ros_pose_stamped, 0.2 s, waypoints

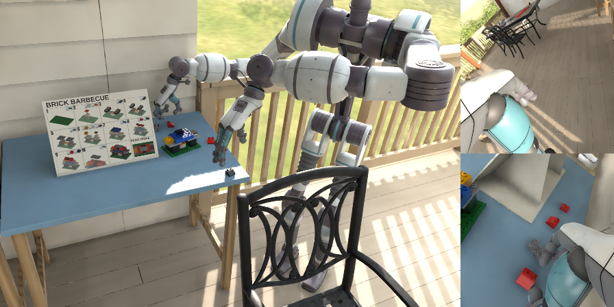R 232 -751 829, -20 14 -97, 83 -50 -24, 25, tips 24 26 133, 25 90 135, 9 54 93. L 682 -127 1126, 0 0 -100, -100 0 0, 119, tips 21 13 152, 30 -130 154, 6 -130 154. Base. Camera 1585 393 1803, -72 -42 -56, -54 84 7
right_pose: {position: {x: 0.2318, y: -0.7511, z: 0.8293}, orientation: {x: -0.864, y: -0.488, z: 0.052, w: 0.111}}
right_gripper: {position: 0.0255}
right_thumb: {thumb_x: 0.0242, thumb_y: 0.0262, thumb_z: 0.1331}
right_index: {index_x: 0.0247, index_y: 0.0901, index_z: 0.1352}
right_middle: {middle_x: 0.0085, middle_y: 0.0541, middle_z: 0.0928}
left_pose: {position: {x: 0.6820, y: -0.1267, z: 1.1263}, orientation: {x: -0.707, y: 0.707, z: 0.000, w: 0.000}}
left_gripper: {position: 0.1190}
left_thumb: {thumb_x: 0.0214, thumb_y: 0.0135, thumb_z: 0.1519}
left_index: {index_x: 0.0299, index_y: -0.1296, index_z: 0.1536}
left_middle: {middle_x: 0.0058, middle_y: -0.1301, middle_z: 0.1545}
base: {forward: 0.0000, left: 0.0000, turn_left: 0.000}

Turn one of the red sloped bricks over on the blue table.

right_pose: {position: {x: 0.2330, y: -0.7503, z: 0.8283}, orientation: {x: -0.889, y: -0.446, z: 0.052, w: 0.094}}
right_gripper: {position: 0.0259}
right_thumb: {thumb_x: 0.0242, thumb_y: 0.0261, thumb_z: 0.1331}
right_index: {index_x: 0.0250, index_y: 0.0900, index_z: 0.1346}
right_middle: {middle_x: 0.0085, middle_y: 0.0541, middle_z: 0.0930}
left_pose: {position: {x: 0.6820, y: -0.1267, z: 1.1266}, orientation: {x: -0.707, y: 0.707, z: 0.000, w: 0.000}}
base: {forward: -0.0001, left: -0.0002, turn_left: -0.001}
